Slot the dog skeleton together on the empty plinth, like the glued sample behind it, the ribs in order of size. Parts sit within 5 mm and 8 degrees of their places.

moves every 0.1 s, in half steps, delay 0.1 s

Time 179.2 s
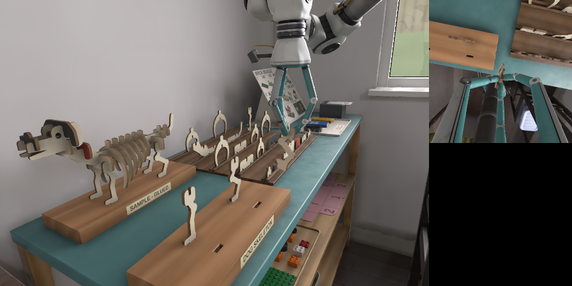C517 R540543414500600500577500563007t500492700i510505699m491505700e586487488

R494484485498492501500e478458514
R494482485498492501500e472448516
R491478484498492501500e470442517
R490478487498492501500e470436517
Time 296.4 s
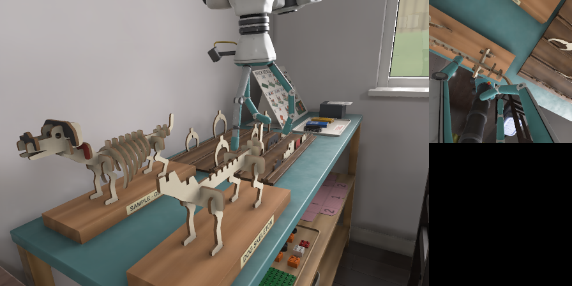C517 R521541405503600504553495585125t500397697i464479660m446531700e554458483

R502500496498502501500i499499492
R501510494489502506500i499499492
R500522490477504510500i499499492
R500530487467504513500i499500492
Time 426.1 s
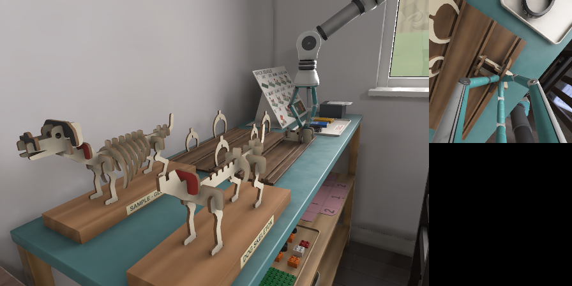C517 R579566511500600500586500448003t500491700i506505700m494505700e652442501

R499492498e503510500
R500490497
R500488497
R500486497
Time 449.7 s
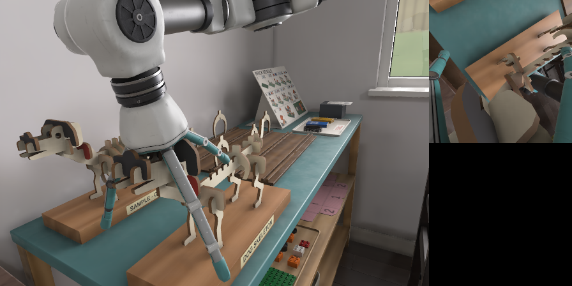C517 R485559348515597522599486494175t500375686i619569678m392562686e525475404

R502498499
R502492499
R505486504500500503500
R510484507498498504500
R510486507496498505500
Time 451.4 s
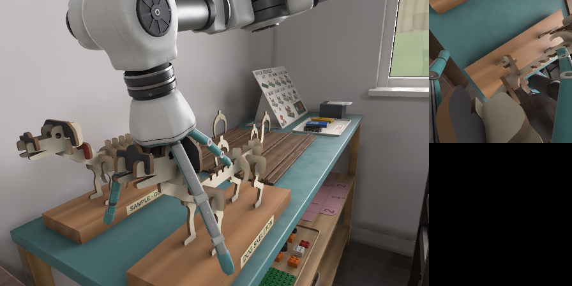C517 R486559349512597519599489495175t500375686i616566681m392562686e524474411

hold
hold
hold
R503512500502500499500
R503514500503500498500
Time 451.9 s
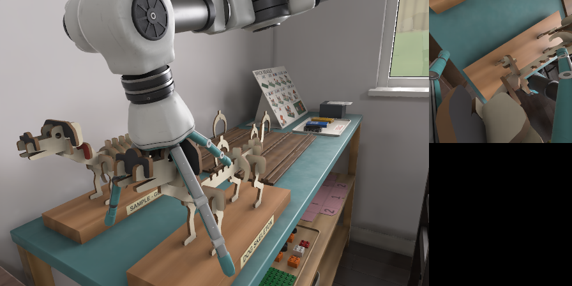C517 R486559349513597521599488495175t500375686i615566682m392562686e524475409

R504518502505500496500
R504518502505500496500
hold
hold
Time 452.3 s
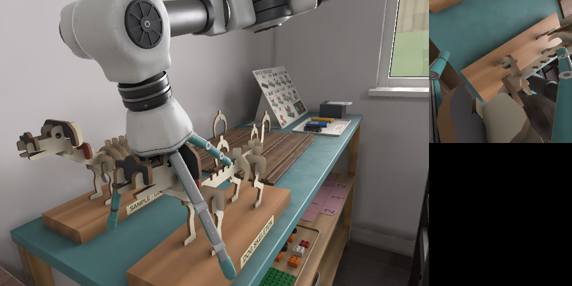C517 R487561350515596524599486495175t500375686i616567681m392562686e525475406

hold
hold
R501512502501500502500
R502516503503500500500
R502518503
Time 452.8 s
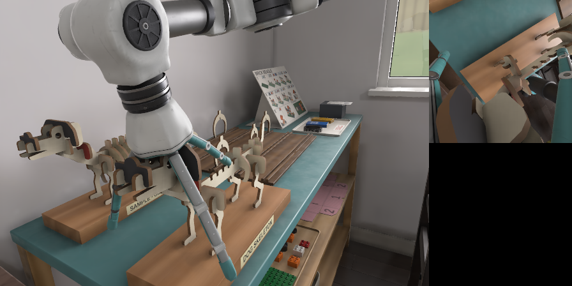C517 R487561350515596525599486495175t500375686i616567681m392562686e525475405

R504518502502500499500
hold
hold
R502510503
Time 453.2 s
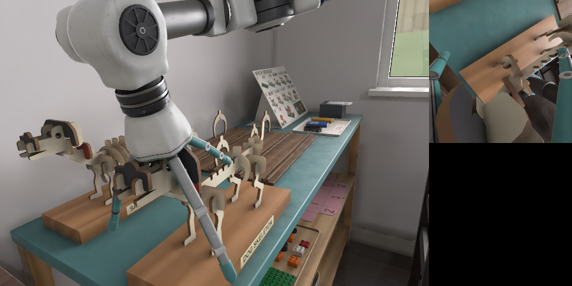C517 R487561350516595526599485494175t500375686i616567681m392562686e525475403

R502504503
R502498503
R503494500497500502500
R503488500
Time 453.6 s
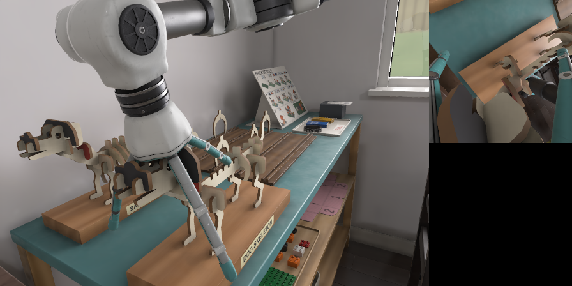C517 R487561350516595527599485494175t500375686i615567682m392562686e525475403

R502480499
R503466498
R503454498
R503448498
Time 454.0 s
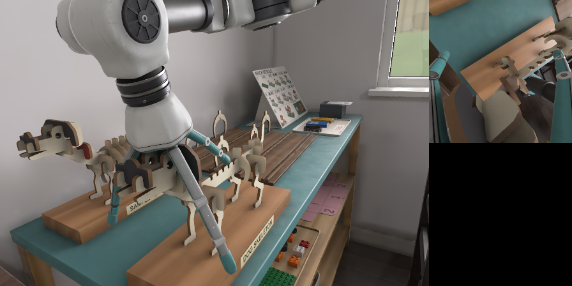C517 R487558351515596525599485495175t500375686i610564686m392562686e524474406

R503450498
R503466498
R502480499
R502492499
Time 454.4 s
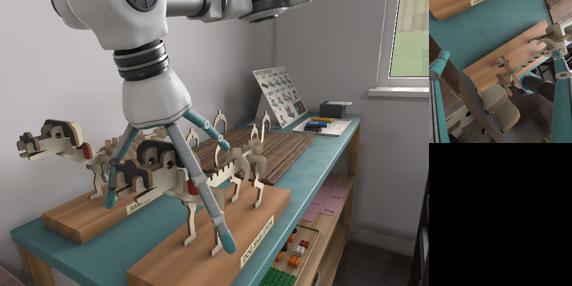C517 R487551350515596525599486495175t500375686i609563686m392562686e524470407

hold
hold
R502456496495500504500
R500418493490500507500
R497390490484500509500
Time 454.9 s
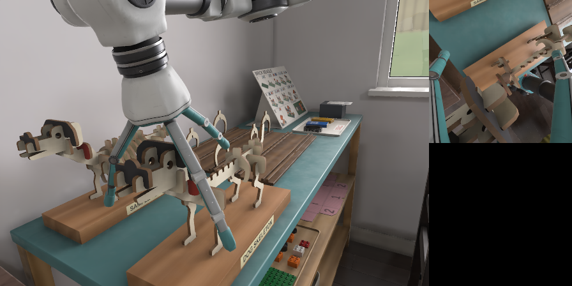C517 R487550350515596525599486495175t500375686i609563686m392562686e523470407

R496388488483500510500
R494400485481500512500
R493412480481500512500
R490428477481500512500
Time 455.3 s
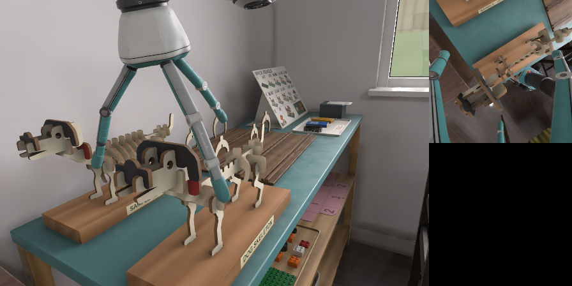C517 R485533348510598516600491496175t500375686i609563686m392562686e522462414

R488440474481500512500
R487458472483500510500
R487472472483500510500
R492484479
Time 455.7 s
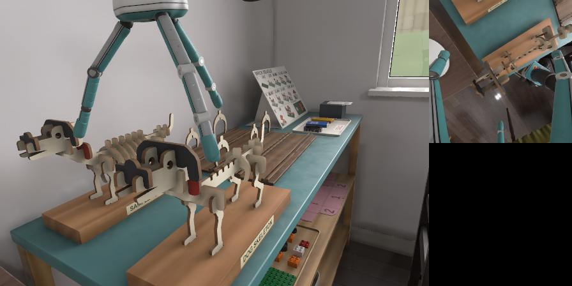C517 R483523344503600506600497497175t500375686i609563686m392562686e522458418

hold
R500496493497500502500
hold
hold
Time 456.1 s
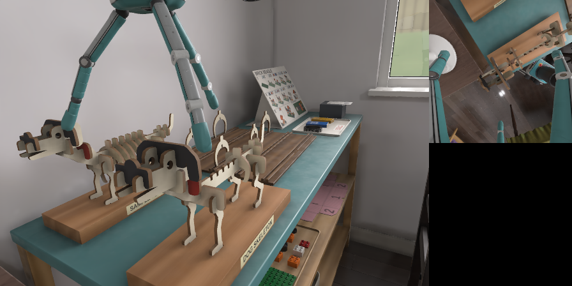C517 R482521341500600500600500497175t500375686i609563686m392562686e522458419

hold
Rt500519510i490494507m514492509
Rt500521511i486492509m520489512
Rt500522510i486492508m522488511
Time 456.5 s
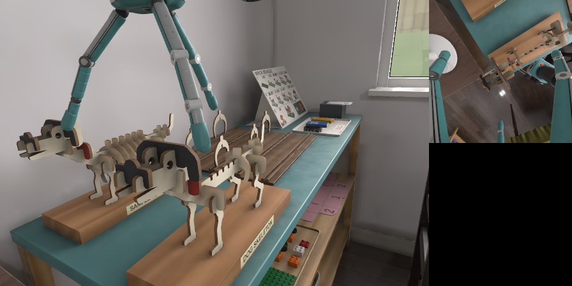C517 R481521341500600500600500497175t500380689i607562688m395561688e522458420

Rt500515505i477487511m515491506
Rt500512503i477487510m511493503
Rt500511502i477486509m510494502
Rt500511501i476486506m510494501
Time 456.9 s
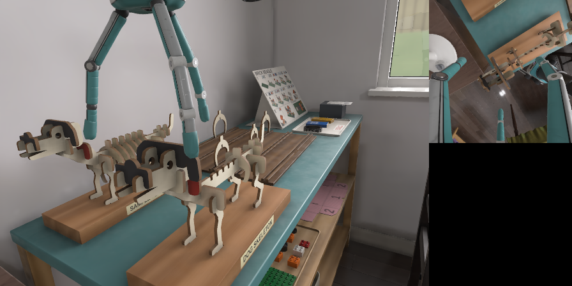C517 R481522341500600500600500497174t500406699i580547702m419547700e522458420

Rt500510501i476486505m509495501
Rt500510500i476486503m509495500
Rt500511500i476487501m509495500
Rt500511500i482490500m509495500
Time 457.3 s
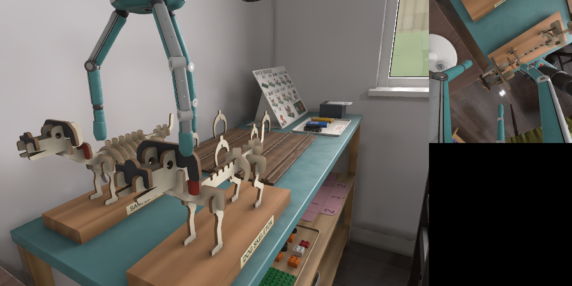C517 R481522341500600500600500497131t500420701i550529709m432539701e522458420

Rt500511499i487492498m508495499
Rt500509499i491495498m508495499
Ri493496497m505497499
Ri493496497
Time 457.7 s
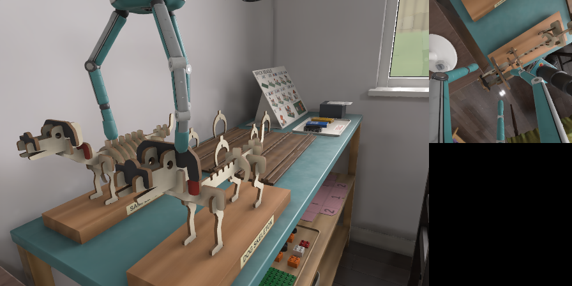C517 R481522341500600500600500497096t500435700i529517708m444532700e522458420

R504500499i493496497
R504506502500498500500i493496496
R504514502i493496496
R503522500i494496496
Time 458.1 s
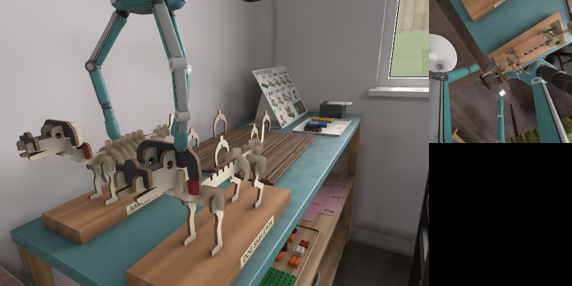C517 R482522341500600500600500497086t500437700i520511704m446531700e523458420

R502526496
R501526494
R500518493
R498508491
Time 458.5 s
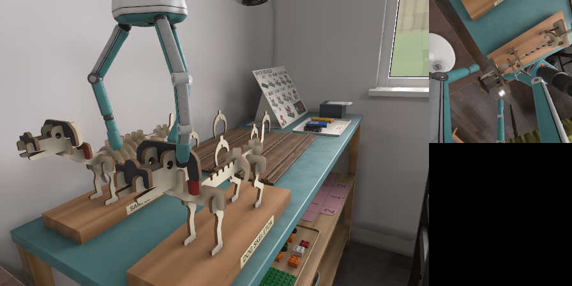C517 R482526341500600500600500498082t500437700i514508700m446531700e523460420

R497500490
R497498490
R497496490
hold
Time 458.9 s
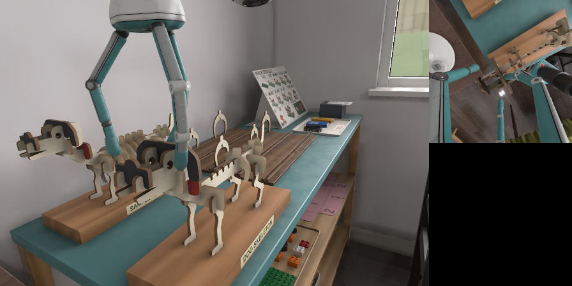C517 R481527340500600500600500498082t500437700i514508700m446531700e523460419

Ri499500499
hold
hold
R503498500
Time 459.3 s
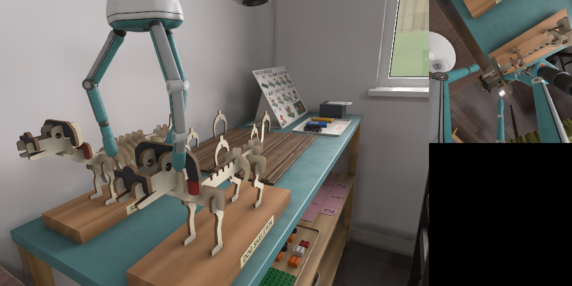C517 R480527340500600500600500498081t500437700i513508699m446531700e522460418

R504496502
R505488504
R508478504
R508464504
R508458504
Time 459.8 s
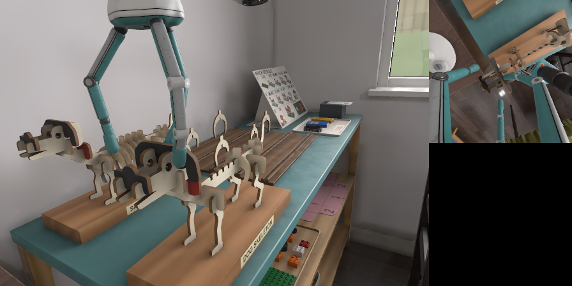C517 R481526340500600500600500498081t500437700i513508699m446531700e523460419

R505466504
hold
hold
hold
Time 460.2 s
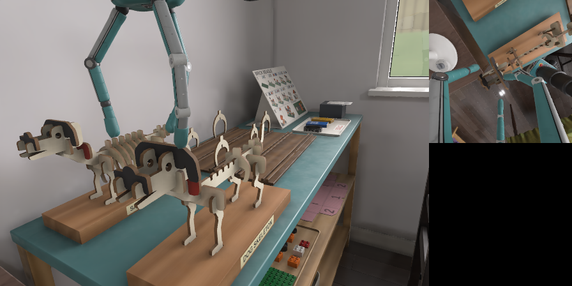C517 R481521341500600500600500498081t500437700i513508699m446531700e522457420

hold
R508490514t500502500i502501501m502499500
R514486535500502500500t500508500m507496500
R526490571500506500500t500512500i502501500m510494500
R536502601500508500500t500512500m510494500
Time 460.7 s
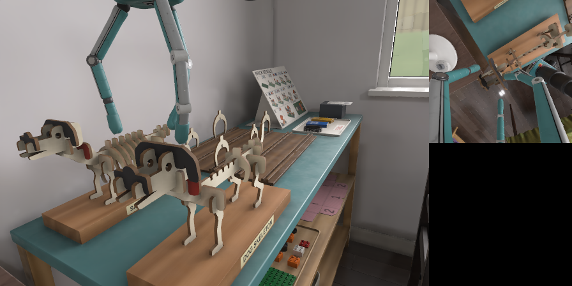C517 R482520343500600500600500497078t500440700i514508700m448530700e523457422

R543514623500510500500t500512500m510494500
R546522633500512500500t500512500m510494500
R548526637502512499500t500512500m510494500
R549528638502512499500t500512500m511494500
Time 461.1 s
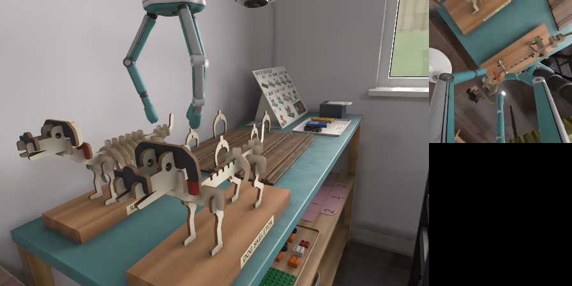C517 R487521361499600499600500492057t500457700i515509699m462522700e527459441

R548528639502512499500t500512500m511494500
R548530639502512499500t500512500m511494500
R548530639500512497500t500513500m511494500
R549528638500514497500t500502500i499499500m502499500
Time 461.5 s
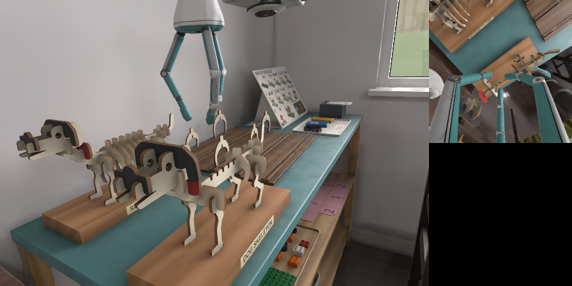C517 R494526384500600500599500486036t500473700i515509699m475514700e537462462

R549528638502514499500t500510496i487492495m513492495
R549528638500514500500t500503500i501500500m503498500
R548530639500512500500i504502501m502499501
R548530639500512500500t500506499i495497498m508496498
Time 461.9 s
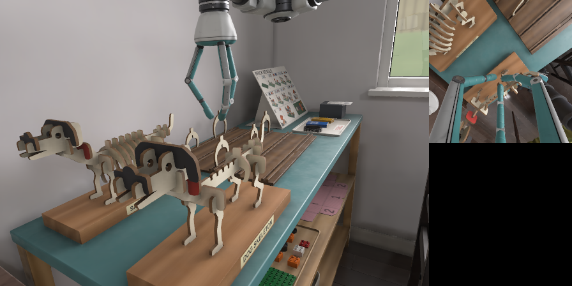C517 R501531406500600500598500478014t500484698i508504697m487507697e551464480

R548528639502512499500t500499500i502502501m500500501
R548528639502512499500t500498501m498501501
R548528639502512499500
R549530641502514499500
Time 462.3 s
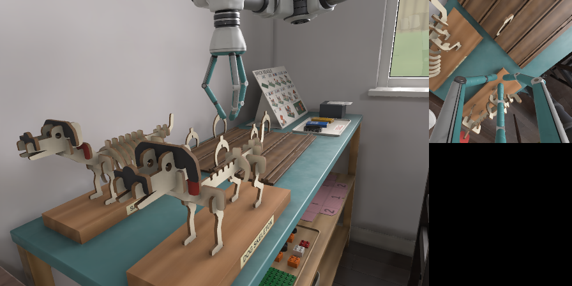C517 R508536429500600499596500472019t500483699i513508699m486508699e569464493

R548528639501514502500i501500500
R548528639501512502500e617478542
R548528639501512502500e611474534
R548528639502512499500
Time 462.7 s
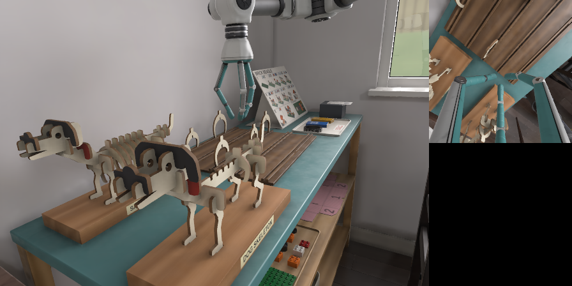C517 R515541452500600499594500465022t500482700i515509699m485509699e588462502

R548528639502514499500
R549528638502514499500
R549528641500512500500
R549528641501512502500
